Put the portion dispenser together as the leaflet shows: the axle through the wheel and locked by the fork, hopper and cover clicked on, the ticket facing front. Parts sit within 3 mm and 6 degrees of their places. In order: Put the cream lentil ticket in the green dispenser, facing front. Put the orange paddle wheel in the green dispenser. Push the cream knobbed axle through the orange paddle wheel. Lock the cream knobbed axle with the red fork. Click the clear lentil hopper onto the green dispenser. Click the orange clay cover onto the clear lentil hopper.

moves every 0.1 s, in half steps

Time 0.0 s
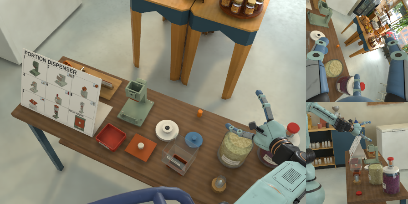C554 R587694379479538590589470533142t500418647i571541647m429541647e538634275

hold
hold
B501502498
B502504497
B504507495
B505509494
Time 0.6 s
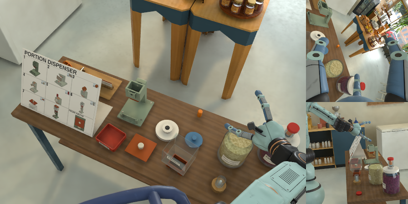C554 R586694379480538590590470532142t500418647i571541647m429541647e536634275

B505511492
B506512491
B508514489
B509516487
B510519486
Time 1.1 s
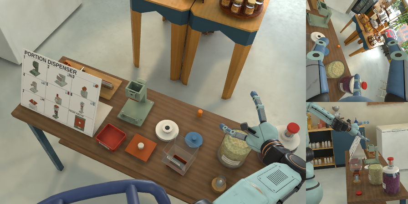C554 R582694378484538591591470529142t500418647i571541647m429541647e528634276

B511520485
B512522483
B512524482
B513525481
B514527480
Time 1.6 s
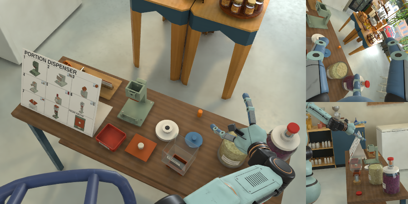C554 R574694376490538592593470522142t500418647i571541647m429541647e514634278

B515528479
B516529478
B517531476
B518532475
B518534474
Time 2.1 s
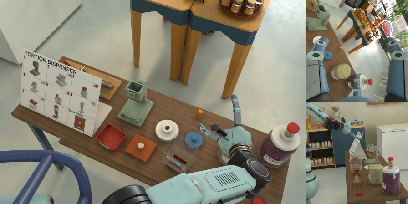C554 R565694375497538592594470515142t500418647i571541647m429541647e496634282

B519535474
B520536473
B520537472
B520538471
B521538471
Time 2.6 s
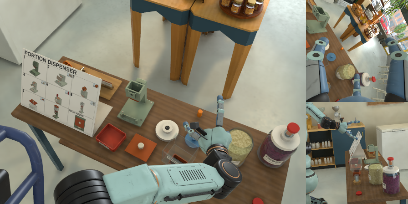C554 R552694374508538592595470504142t500418647i571541647m429541647e475634289

B521538471
B522539470
B522539470
B522540470
B521540470
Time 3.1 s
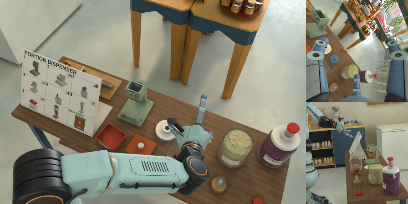C554 R539694375518538591595470493142t500418647i571541647m429541647e453634300

B522541469
B522540469
B522540469
B522539470
B522539470
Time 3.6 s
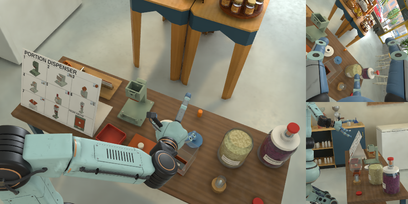C554 R527694378528538588594470483142t500418647i571541647m429541647e432634313

B522539470
B521539471
B520537472
B520537472
B519535473
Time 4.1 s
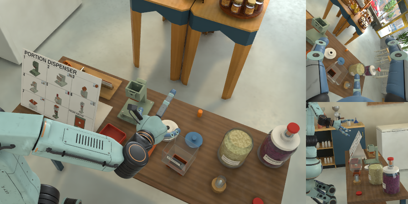C554 R514694382538538584591470472142t500418647i571541647m429541647e413634327

B519535473
B519534474
B518533475
B517532476
B516531477
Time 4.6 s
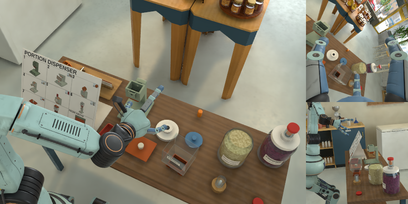C554 R504694386546538580588470464142t500418647i571541647m429541647e398634342

B516530478
B515527479
B514526480
B513524482
B512522483
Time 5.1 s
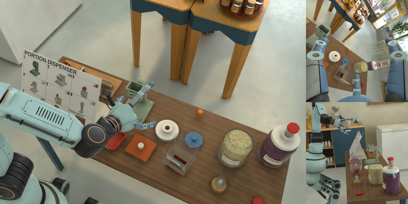C554 R496694390552538576585470457142t500418647i571541647m429541647e387634355

B511521484
B510520485
B509517487
B508515488
B507513490
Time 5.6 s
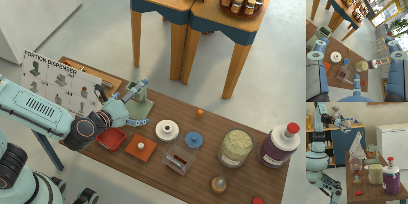C554 R491694393556538574583470453142t500418647i571541647m429541647e380634364

B506512492
B505510493
B504507494
B503505496
B502503498
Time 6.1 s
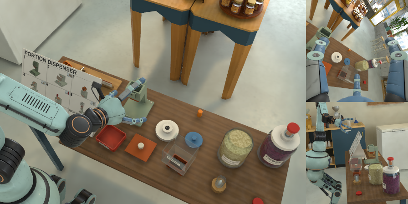C554 R489694395557538572582470451142t500418647i571541647m429541647e377634368

hold
hold
hold
R504502509497498501500t500507500i494497500m506497500
R510504524493494501500t500512500i490494500m510494500
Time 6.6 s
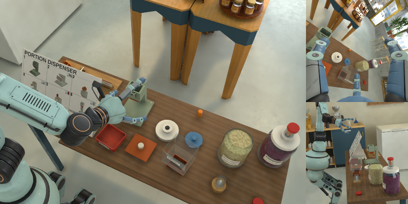C554 R489695396557539572582470452142t500420647i569540647m431540647e377634368

R513512546486486501500t500511500i490494500m510494500
R513520564480482503500t500509499i491495499m509495499
R506526581476478503500t500506500i491495500m509495500
R496532589473474503500t500505500i490495500m510495500
R488538589475472504500t500505500i490494500m510494500
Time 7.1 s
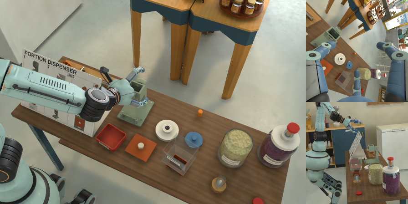C554 R490702416541556572590464477106t500436647i551530647m449530647e384634367

R481544588477470505500t500507500i490494500m510494500
R479546584477470504500t500508500i490494500m510494500
R474546584477470504500t500508500i490494500m510494500
R471548582479468505500t500508500i490494500m510494500
R471550578481468506500t500509500i490494500m510494500
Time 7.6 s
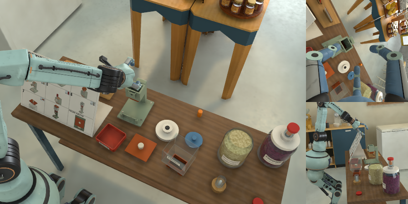C554 R483715439519572567593466511075t500448647i536521647m464521647e395636370

R471554578481468506500t500509500i489494500m511494500
R469556577484468505500t500511500i489494500m511494500
R468558574485466506500t500512500i489494500m511494500
R468560571484466507500t500512500i489493500m511494500
R468564571486466508500t500513500i490494500m510494500
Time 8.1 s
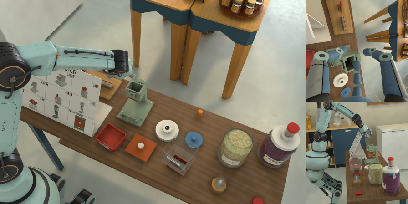C554 R474732459495583556587475544038t500466647i520512647m480512647e409642381

R467566569486466508500t500513500i495497500m505497500
R467570564489464508500t500513500i497498500m503498500
R468574562491464509500t500503499i494497498m506496498
R468576558492466511500t500510495i484491491m516491491
R469578552492466511500t500504499i496498498m504498498
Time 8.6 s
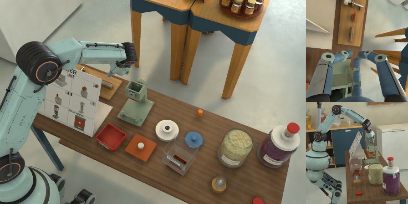C554 R465751475472587541569488572008t500482644i508504643m492504643e422656398

R472584546492464511500t500510497i493496496m507496496
R475588541493466512500t500512496i490494494m510494494
R478584531496468511500t500498502i508504504m492504504
R481574522499472511500t500493504
R486556513498480508500
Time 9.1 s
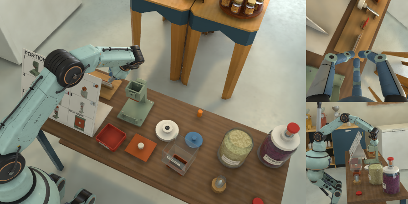C554 R458773484453584525545499589015t500483646i513507646m487507646e432679413

R493534508500488504500
R498514504
R499504502
Ri500501500
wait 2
R500506500
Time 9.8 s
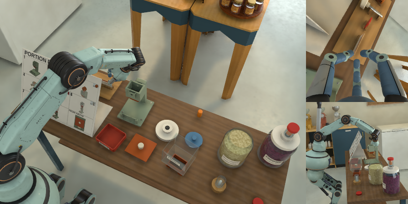C554 R457776484451584523542499591020t500482647i515509647m484508647e434684415

R496514503497502501500
R491522504
R487530507500502500500
R484530507
R484526507
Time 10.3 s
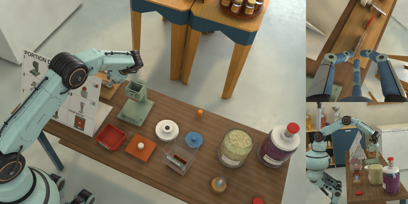C554 R455782486451584523543500590020t500482647i515509647m484508647e434686417

R488520505
R494514503
hold
hold
hold
Rt500505500i495497500m505498500
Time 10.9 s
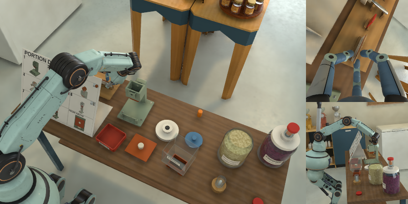C554 R453786487451584523543500590020t500482647i515509647m484508647e434688418

hold
Rt500505500i495497500m505497500
R498500499t500505500i495497500m505497500
Rt500505500i495497500m505497500
Rt500503500i495497500m505497500
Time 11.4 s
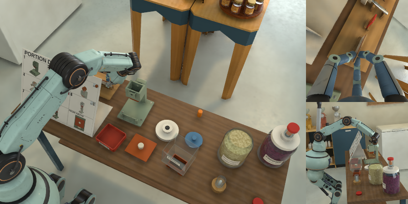C554 R453785486451584523543500590006t500489647i509505647m491506648e433687418

Ri498499499m504497499
Rt500506496i493495495m507495495
Rt500512494i488492491m512492491
Rt500515492i485490489m515490488
hold
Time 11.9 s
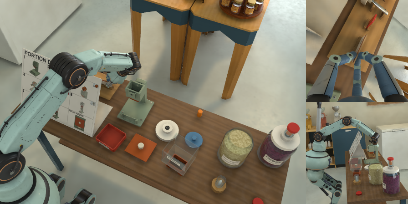C554 R453786487451584523543500590000t500490647i506504646m494504646e433687418

Rm514490490
Rt500513493m513490491
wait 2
R502494501
R502486501i487490491
R500474500
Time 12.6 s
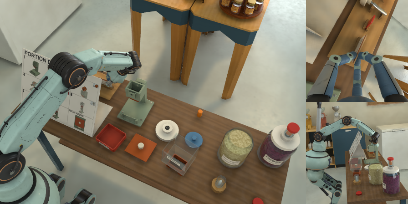C554 R453784487451584523543500590000t500491647i506504646m494504646e433687418

R500460500
R502442496
R506428489501500503500i487489491m513489491
R512418482
R517410473502500505500
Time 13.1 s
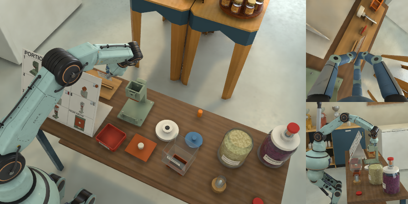C554 R455765484450583524544500590000t500490647i506504646m494504646e431678413

R522410460502500505500
R529416452502500505500
R534418443502500505500
R536426435502500505500t500514492i488489490m512489490
R541432429503500506500
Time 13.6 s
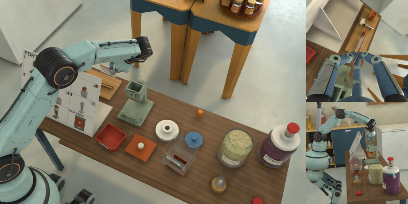C554 R463743469446580526544500590000t500490647i506504646m494504646e431667403

R543444426
R547458419502498505500
R548474417501498507500
R549498415502500505500
R549520420502500505500i489489491m511488491
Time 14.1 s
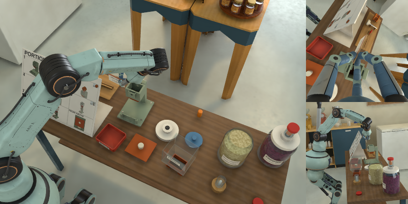C554 R476736446443577528544500590000t500490647i506504646m494504646e436664392

R541546429502500505500
R536570442502500505500
R526588457502500505500
R518596471
R512600482501500503500
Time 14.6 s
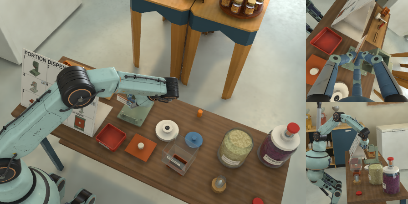C554 R484757434439573530544501590000t500490647i506503646m494504646e447673389

R509596491501500503500
R505580498501500503500
R504562502
R502538501i490489492
R499520502
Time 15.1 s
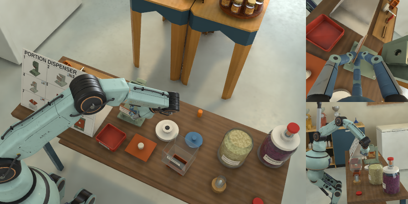C554 R485774434437572530544501590000t500490647i506503646m494504646e454684390

R499508502
hold
Rt500515491m510489492
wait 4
R500506500500498500500
R502512501499498502500
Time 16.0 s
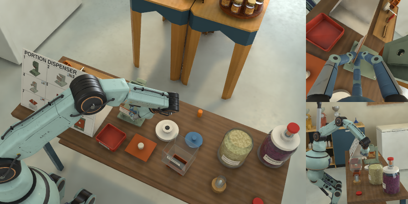C554 R485775434437572530544501590000t500490646i506503646m494504646e454685391

R504516502496496503500
R505518503495494502500
R505516503i491489492m509488492
R509510505
R512506500497500496500
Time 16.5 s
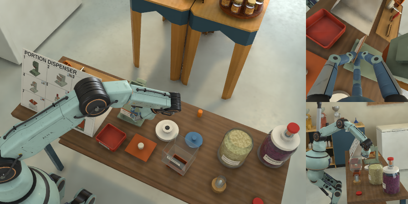C554 R486779434436572526541504591000t500490646i506503646m494503646e456691392

R512504495497500494500
R504502497493500487500
R495502502492500482500t500514493i485492490m515492490
R490502501492500482500
R491504500493500487500
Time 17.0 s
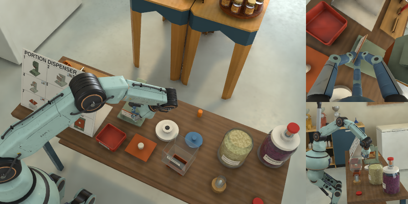C554 R487780434445581521541504591000t500490646i505504646m494504646e453685393

R493510501494500490500
R496516503495500493500
R498518504
R499516502
hold
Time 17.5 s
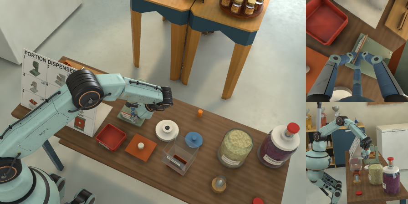C554 R486784434449584519542505591000t500490646i505504646m494504646e451684395

R500502500
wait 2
Rt500507496i492495495m508495495
Rt500501500i499500500m501500500
Rt500498500i502501500m498501500
Rt500496500i503502500m497502500
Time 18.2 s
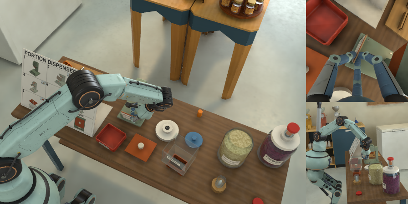C554 R486784434449584519542505591003t500489647i507505646m493506647e451684395

Rt500495499i505502499m495502499
Rt500495499i505502500m495502500
Rt500498500
Ri503501501
hold
